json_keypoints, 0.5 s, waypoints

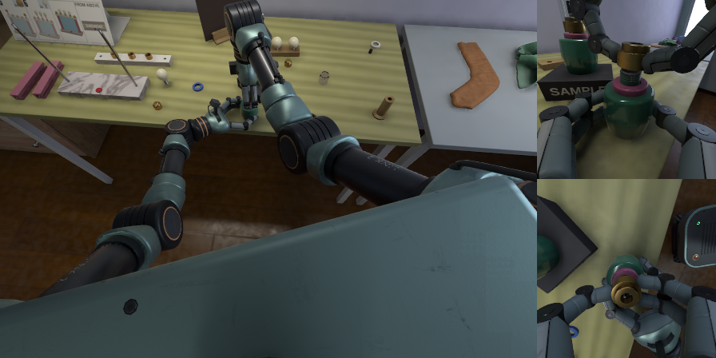R 634 -92 82, 1 2 -100, -99 12 -1, 25, tips 0 -23 129, 12 19 130, -12 19 131. L 636 -84 31, 34 -92 -19, -94 -34 0, 50, tips 0 36 145, 12 -31 147, -12 -31 146. Base. Camera 113 -15 630, 40 -11 -91, -26 -97 0
{"right": {"points": [632.6, -94.9, 201.7, 655.8, -95.3, 81.9, 611.3, -89.7, 81.6], "thumb": [0.0, -22.7, 129.5], "index": [11.5, 19.2, 130.2], "middle": [-11.5, 19.4, 130.6]}, "left": {"points": [595.8, 26.8, 53.6, 603.1, -95.9, 31.0, 669.1, -72.0, 31.1], "thumb": [0.0, 35.9, 145.0], "index": [11.5, -31.5, 146.5], "middle": [-11.5, -31.2, 146.4]}, "base": [0.0, 0.0, 0.000]}

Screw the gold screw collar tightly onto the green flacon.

{"right": {"points": [633.0, -94.7, 197.7, 649.0, -94.2, 77.8, 619.2, -90.4, 77.6], "thumb": [0.0, -10.0, 123.9], "index": [11.5, 6.1, 123.0], "middle": [-11.5, 7.3, 124.3]}, "left": {"points": [595.9, 26.7, 53.7, 610.0, -93.5, 31.1, 662.3, -74.5, 31.2], "thumb": [0.0, 3.7, 134.5], "index": [11.5, -4.5, 138.5], "middle": [-11.5, -5.2, 138.5]}, "base": [0.3, 0.3, 0.000]}
